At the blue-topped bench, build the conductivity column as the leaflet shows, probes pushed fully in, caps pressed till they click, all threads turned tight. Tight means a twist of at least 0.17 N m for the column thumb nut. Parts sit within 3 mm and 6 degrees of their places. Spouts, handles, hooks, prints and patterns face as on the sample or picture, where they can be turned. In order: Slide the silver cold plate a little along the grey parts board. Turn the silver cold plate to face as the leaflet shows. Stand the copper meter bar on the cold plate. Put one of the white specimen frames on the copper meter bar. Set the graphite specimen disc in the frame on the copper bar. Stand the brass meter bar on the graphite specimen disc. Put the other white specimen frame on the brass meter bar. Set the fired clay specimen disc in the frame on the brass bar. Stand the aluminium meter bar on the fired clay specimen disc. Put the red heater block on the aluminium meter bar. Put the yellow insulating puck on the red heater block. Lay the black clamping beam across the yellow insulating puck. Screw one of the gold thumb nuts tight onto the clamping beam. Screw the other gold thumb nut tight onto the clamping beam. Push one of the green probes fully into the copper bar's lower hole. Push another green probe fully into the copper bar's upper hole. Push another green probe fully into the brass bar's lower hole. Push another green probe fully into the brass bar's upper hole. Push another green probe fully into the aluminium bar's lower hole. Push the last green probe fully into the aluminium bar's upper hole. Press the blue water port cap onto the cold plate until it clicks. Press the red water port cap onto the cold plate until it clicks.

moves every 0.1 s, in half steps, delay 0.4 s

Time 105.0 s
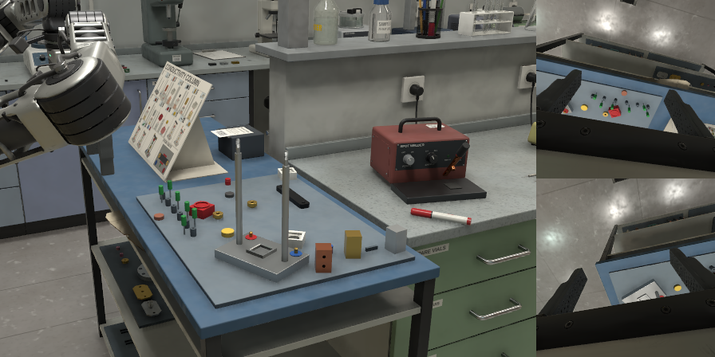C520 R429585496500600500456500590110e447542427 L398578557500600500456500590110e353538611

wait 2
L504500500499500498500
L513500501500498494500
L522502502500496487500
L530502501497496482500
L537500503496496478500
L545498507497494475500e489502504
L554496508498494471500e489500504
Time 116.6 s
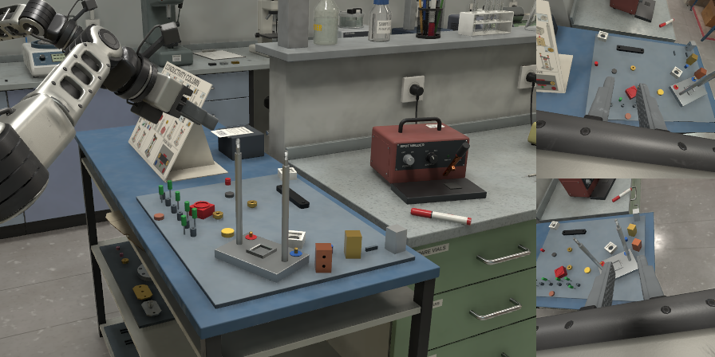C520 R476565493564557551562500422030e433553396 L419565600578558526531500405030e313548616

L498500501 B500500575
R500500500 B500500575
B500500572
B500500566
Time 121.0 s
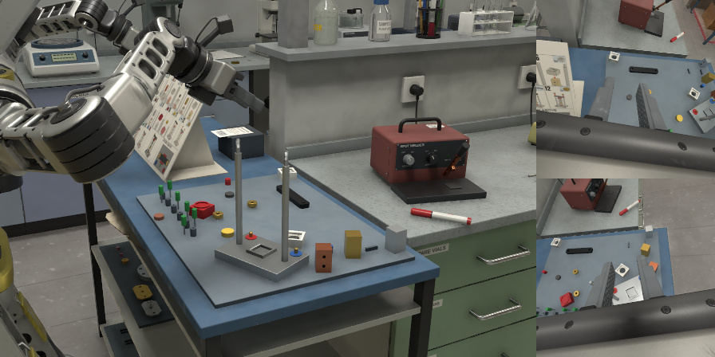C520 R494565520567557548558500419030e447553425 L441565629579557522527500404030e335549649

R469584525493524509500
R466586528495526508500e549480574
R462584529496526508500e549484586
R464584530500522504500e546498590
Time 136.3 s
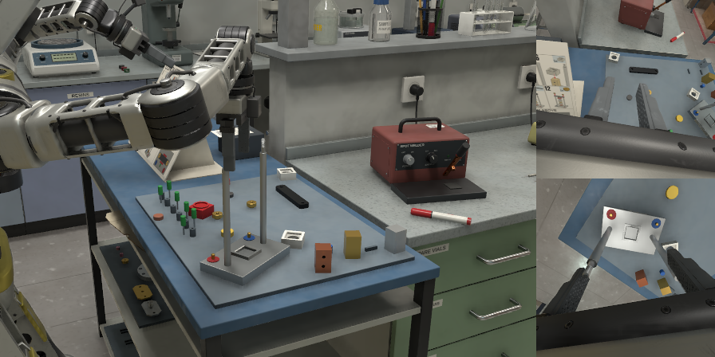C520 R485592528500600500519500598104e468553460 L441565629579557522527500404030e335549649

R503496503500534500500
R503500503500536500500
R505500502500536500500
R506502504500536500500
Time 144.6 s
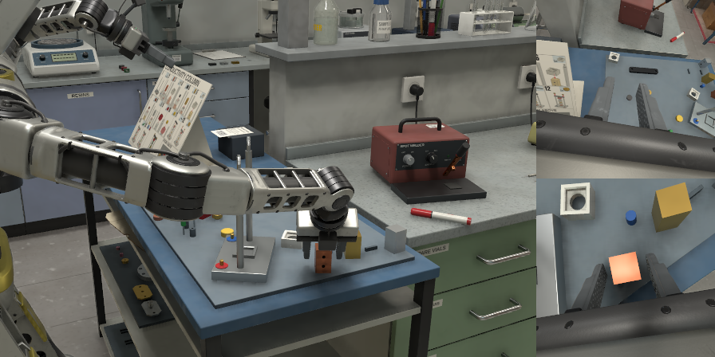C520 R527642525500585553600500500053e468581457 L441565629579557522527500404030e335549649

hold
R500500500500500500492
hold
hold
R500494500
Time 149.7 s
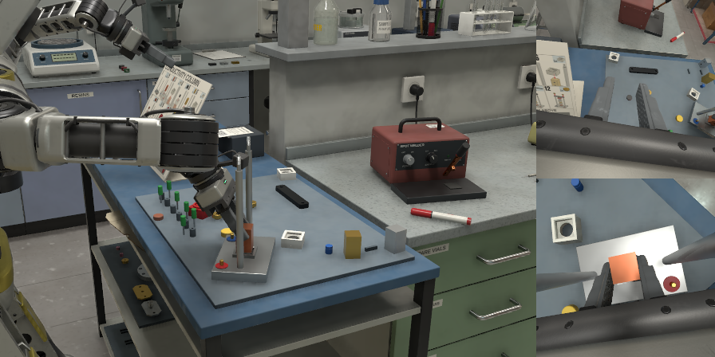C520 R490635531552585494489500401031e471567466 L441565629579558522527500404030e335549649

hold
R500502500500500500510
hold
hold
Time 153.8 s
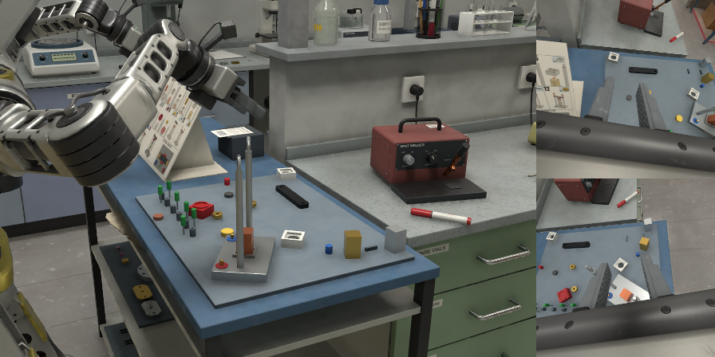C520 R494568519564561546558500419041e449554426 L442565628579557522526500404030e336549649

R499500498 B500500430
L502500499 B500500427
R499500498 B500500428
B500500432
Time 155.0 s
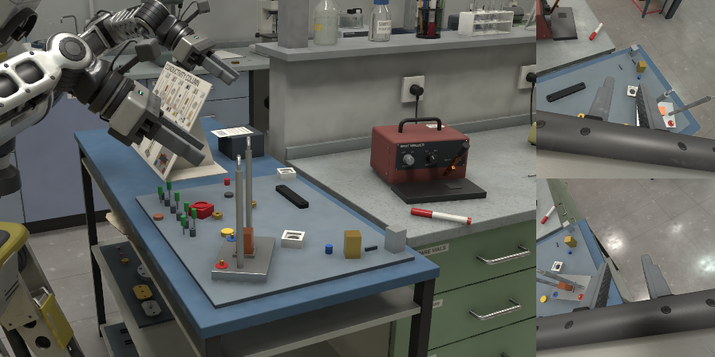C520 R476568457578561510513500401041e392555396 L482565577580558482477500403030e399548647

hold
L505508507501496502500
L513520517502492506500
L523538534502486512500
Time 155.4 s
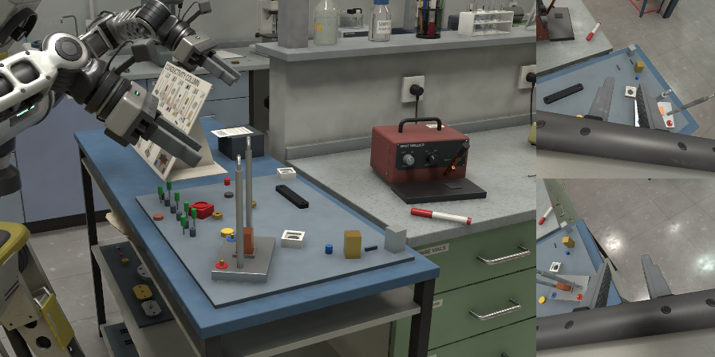C520 R476568456578561509512500401041e391554396 L483565577580557481477500403030e401549646

L532554550502480516500
L536568563503474518500
L538576573503470518500
L538580578500470517500
L534578581500470517534e510508498
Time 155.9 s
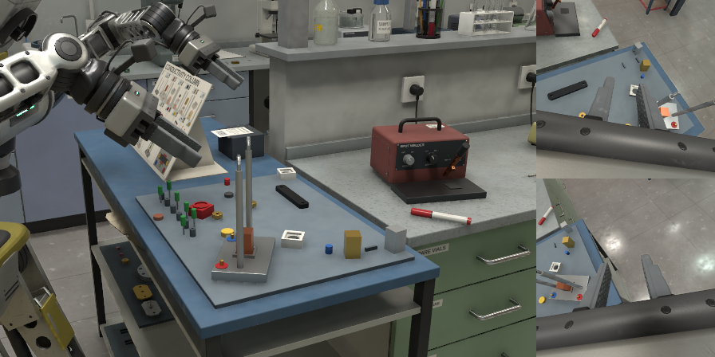C520 R476568456578561509512500401041e391554396 L485570580578561486482500402030e402549646

L533576582500472517500e510508498
L530574581497476516500e510510498
L527576579497480514500e509520501
L524574583499484513500e511526500
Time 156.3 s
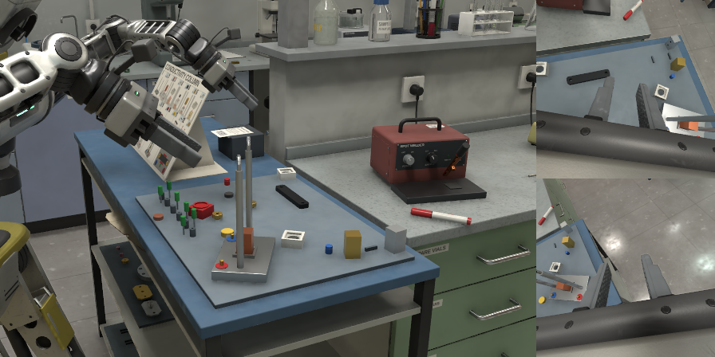C520 R476568456578561509512500401041e390555396 L493585595570571502503500400030e404552646

L523572583498488511500e505526502
L523570583497492510500e504518500
L520568587498496507500e504516500
L518568587500500504500
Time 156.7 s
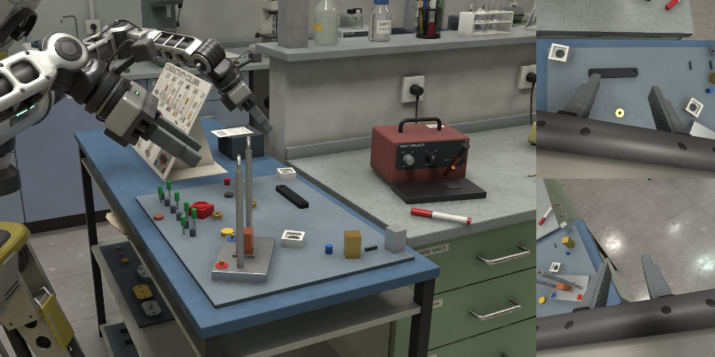C520 R476568456578561509512500401041e390554396 L500602613560579512521500402064e407554645

L516566588500502504500
L515564586
L512556579500504500500
L511546569
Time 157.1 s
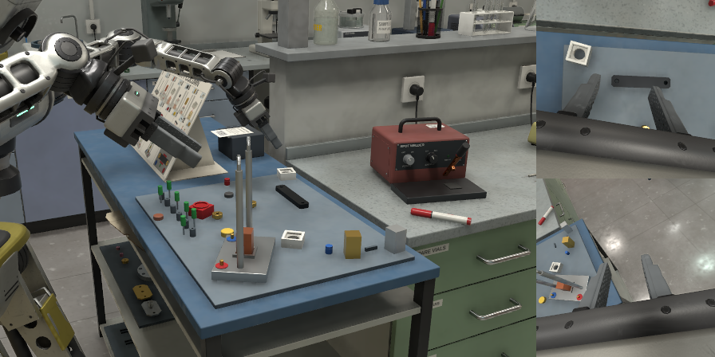C520 R476568456578561509512500401041e390555396 L504617631552584515527500404064e408559645

L508532550501504497500
L505520530
L501508515
hold
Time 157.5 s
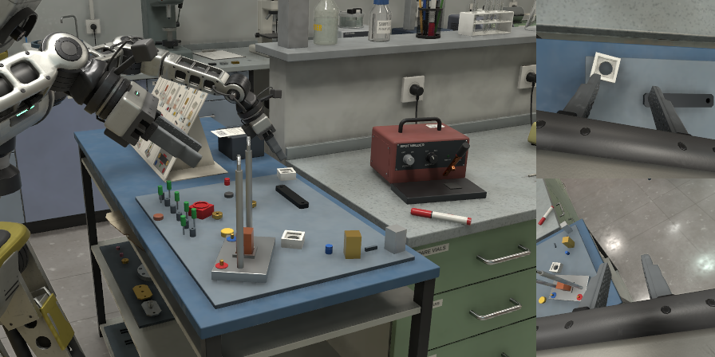C520 R476568456578561509512500401041e390554396 L507631650551585513525500403064e411563645

hold
L504510499
L506520500
L513534500501502502500
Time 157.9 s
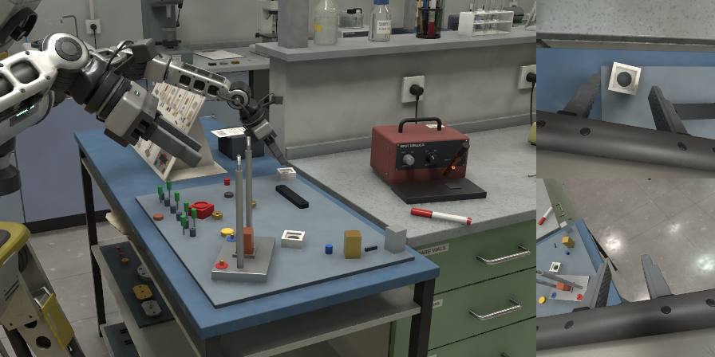C520 R476568456578561509512500401041e390554396 L508636657552585513524500403064e412566644

L516542503
L514540503
L510532503
L507520502
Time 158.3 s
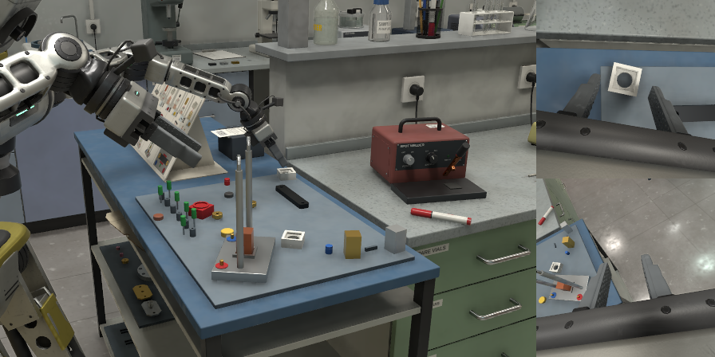C520 R476568456578561509512500401041e390554396 L509638657552585513524500403064e414566643

L504512500
hold
hold
L500500500498500501475
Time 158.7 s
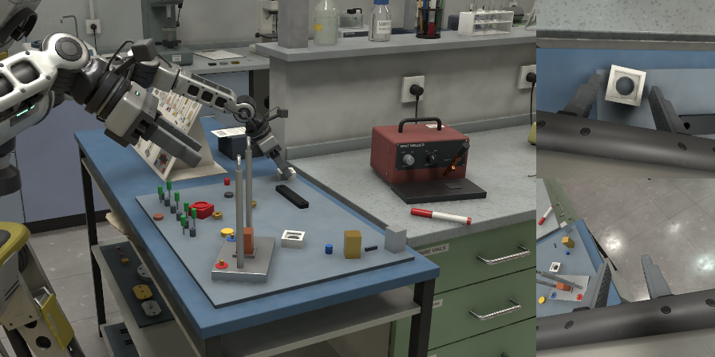C520 R476568456578561509512500401041e390554396 L512646658551585513523501403064e419570640

hold
hold
hold
hold
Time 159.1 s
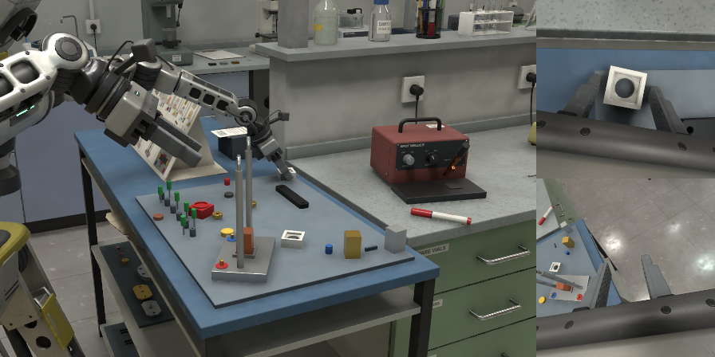C520 R476568456578561509512500401041e390554396 L513648658551585513523501403064e420571639

L500500500500500500494
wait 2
L500494500
L499488498
L498478488
L495470474501502497500
L489464448501504497500
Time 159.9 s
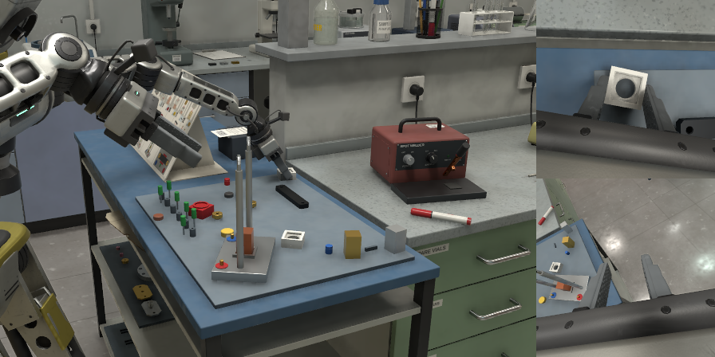C520 R476568456578561509512500401041e390554396 L513648658551585512523500403044e420571639

L484466427500506500500
L478472408500506500500
L473478399500508500500
L470480396500508500500
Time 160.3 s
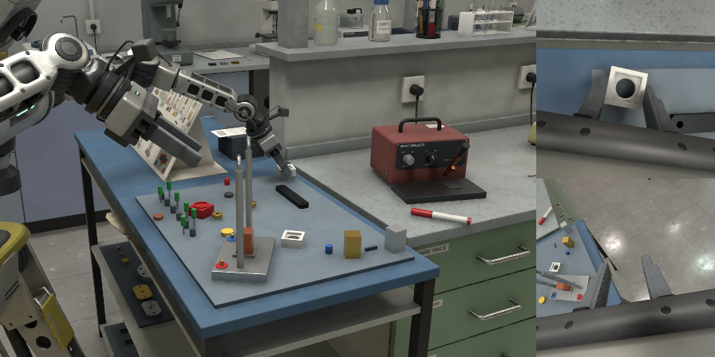C520 R476568456578561509512500401041e390554396 L512644655552585512522500403044e418569641

L467482395497506499500
L465486394497506499500e498492501
L463488396500506500500e507488495
L462490397500506500500e517490489
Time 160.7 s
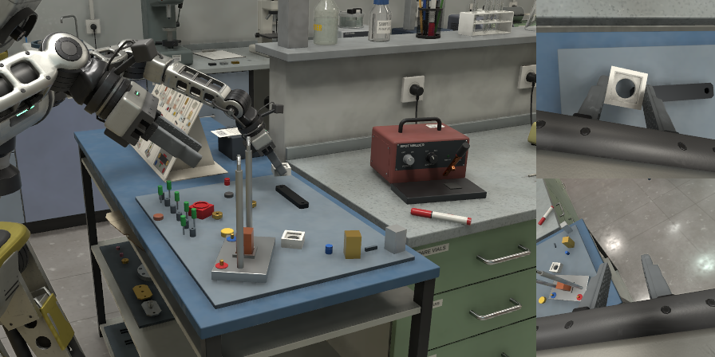C520 R476568456578561509512500401041e390554396 L508637637553584510518501402044e413565644

L459490396500506500500e519492489
L461488395498506501500e528490483
L461490395498506501500
L462490397
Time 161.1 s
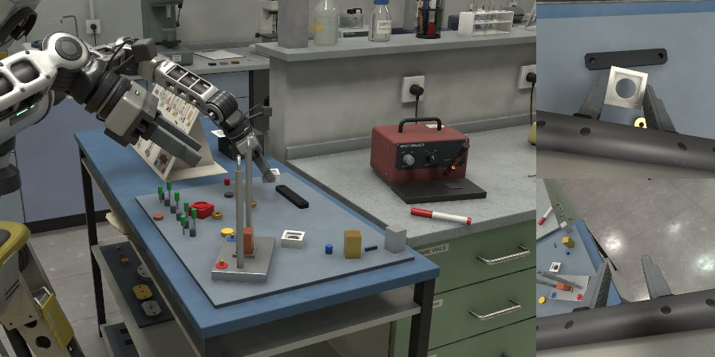C520 R476568456578561509512500401041e390554396 L500634614554584507513500401044e412563644

L462490397500504500500
L465488396500506500500e557484451
L466488393501508502500e560482443
L470486392501510502500e560486437
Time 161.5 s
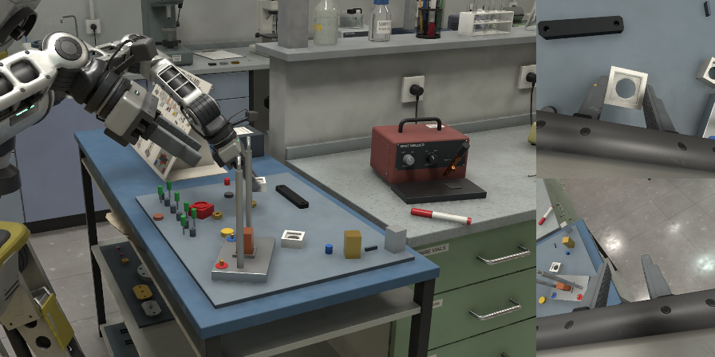C520 R476568456578561509512500401041e390554396 L492632592554584505509500400044e418561640

L473488393498510501500e557488430
L477488391498510501500e555488424
L481488392501512502500e552494421
L486490400501514502500e542496424
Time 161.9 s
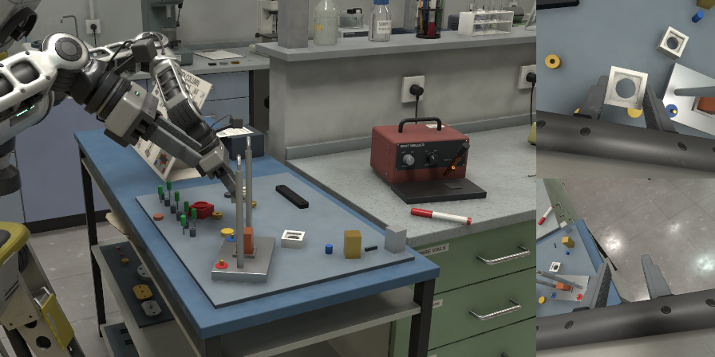C520 R476568456578561509512500401041e390555396 L484629569554584503505501400044e430558630

L489492414498512501500e531494433
L495494440498508501500
L497496463500506500500
L500498483
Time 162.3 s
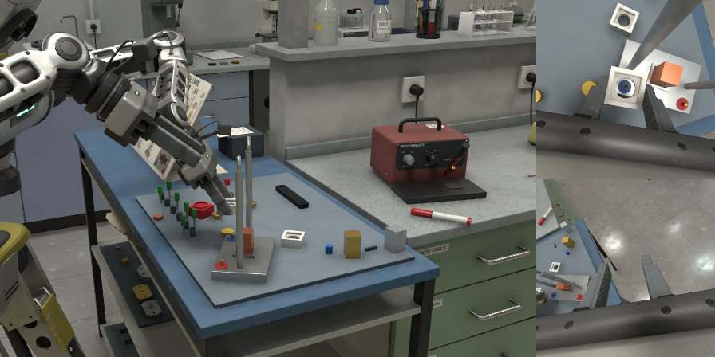C520 R476568456578561509512500401041e391554396 L479626546553585499497501400044e442556614

hold
hold
hold
hold
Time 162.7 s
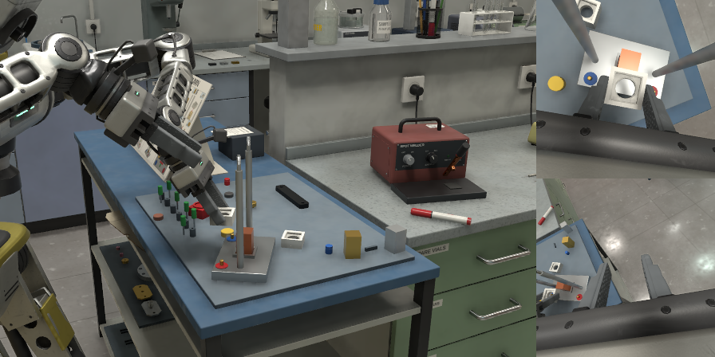C520 R476568456578561509512500401041e391555396 L478625532552585495490500400044e447556603

L507502502
L517504500
L532506501
L542510499
L542514499498502501500
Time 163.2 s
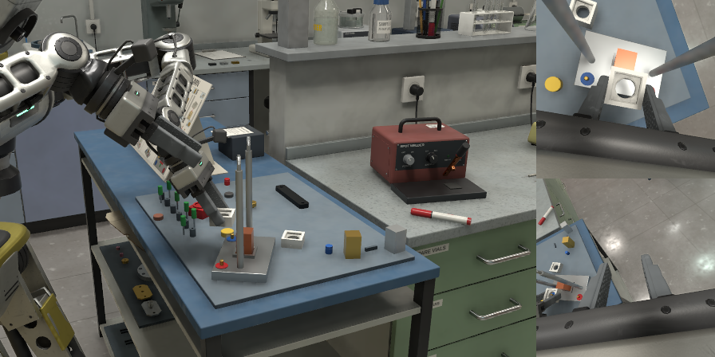C520 R476568456578561509512500401041e391555396 L478625531553585495490500401044e447556602

L534516500
L520516501500500500500
L506518500
L499514498
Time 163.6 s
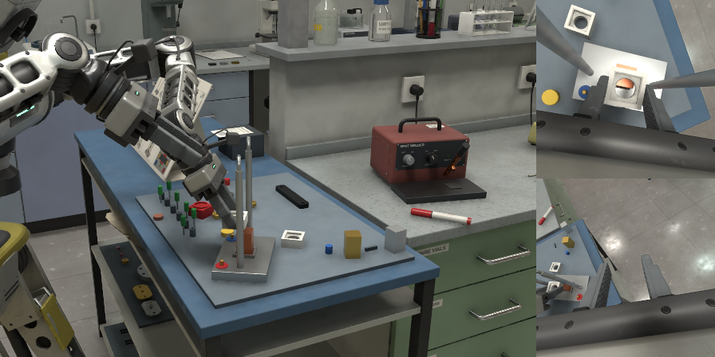C520 R476568456578561509512500401041e391555396 L485627531552585495490500401044e447557602

L500508500e502498493
L500504500
hold
hold
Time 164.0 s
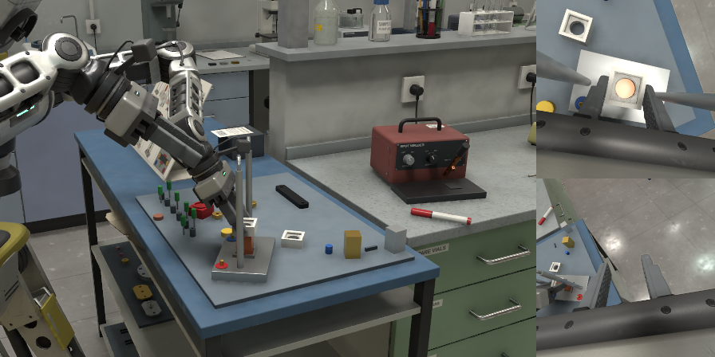C520 R476568456578561509512500401041e391555396 L489631531552585494489500401044e448560601

L500500500
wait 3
L500500500500500500510
hold
hold
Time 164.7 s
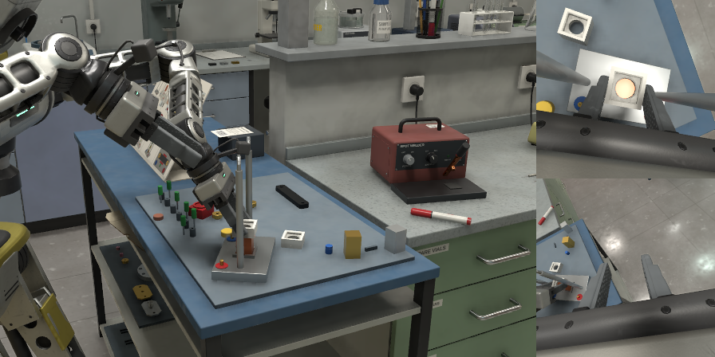C520 R476568456578561509512500401041e390555396 L489631531552585494489500401044e448560601

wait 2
L498498501
L494494502
L484484502
L471476502
L459468509499500498500
